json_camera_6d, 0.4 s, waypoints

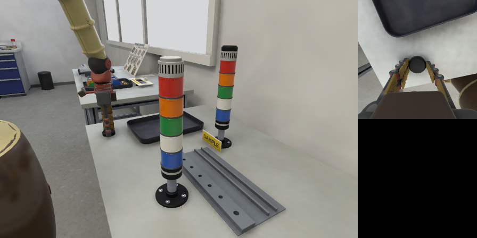R -305 45 877, -1 93 38, 28 37 -89, 52. Camera 405, 1 -92 -39
{"arm": {"position": [-0.305, 0.045, 0.877], "rotation": [0.959, -0.097, 0.265, 0.282, 0.365, -0.887], "gripper": 0.052}}

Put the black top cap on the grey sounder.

{"arm": {"position": [-0.304, 0.033, 0.871], "rotation": [0.959, -0.100, 0.263, 0.282, 0.370, -0.885], "gripper": 0.042}}
